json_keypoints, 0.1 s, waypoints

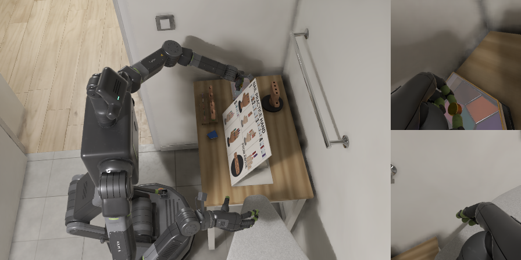R 449 -283 294, 56 64 -52, 78 -62 8, 96, tips 15 -12 123, 21 106 124, 4 106 125, -13 107 122, -28 104 102. L 590 498 44, 10 -7 -99, -44 -90 2, 6, tips 17 -31 107, 18 -61 108, 6 -45 63, -11 -43 56, -22 -42 51. Base. Camera 290 -790 1525, 2 57 -82, 99 -9 -5
{"right": {"points": [381.4, -359.8, 356.5, 403.4, -246.9, 289.2, 494.2, -318.4, 298.9], "thumb": [15.0, -12.0, 123.1], "index": [21.1, 105.6, 124.2], "middle": [4.0, 106.3, 125.3], "ring": [-12.5, 106.7, 121.6], "little": [-28.1, 104.4, 102.2]}, "left": {"points": [577.4, 506.6, 163.0, 583.8, 485.9, 44.2, 595.5, 509.7, 43.7], "thumb": [16.6, -31.3, 106.7], "index": [18.0, -60.9, 108.1], "middle": [6.2, -44.6, 62.9], "ring": [-10.5, -42.6, 55.8], "little": [-22.4, -41.7, 50.6]}, "base": [0.0, 0.0, 0.000]}

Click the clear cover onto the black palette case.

{"right": {"points": [381.6, -360.2, 355.8, 403.5, -247.2, 288.7, 494.4, -318.7, 298.3]}, "left": {"points": [577.0, 506.7, 153.0, 585.3, 488.8, 34.2, 594.0, 506.8, 33.8], "thumb": [16.7, -39.2, 102.6], "index": [20.1, -49.5, 102.6], "middle": [6.3, -44.6, 62.9], "ring": [-9.8, -42.1, 56.4], "little": [-21.9, -41.7, 50.9]}, "base": [0.0, -0.2, 0.000]}
